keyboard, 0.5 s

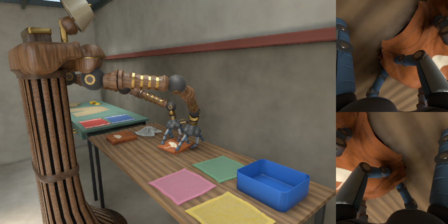R 148 629 1605, -11 99 13, 62 17 -76, 14, tips 0 -20 173, 140 0 163, 0 14 170, -139 0 163. L 43 630 1734, 11 99 -13, 62 -17 -77, 17, tips 0 20 173, 136 0 166, 0 -16 171, -139 0 163. Base. Camera 649, -1 22 98, 100 4 0

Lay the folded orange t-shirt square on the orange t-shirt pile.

R> a3 w5 i2 j2 x14 thumb 0 8 -2 index -10 0 6 middle 0 -8 -1 ring 11 0 7 L> d3 s5 k2 l2 x17 thumb 0 -7 -2 index -11 0 6 middle 0 9 -2 ring 12 0 8
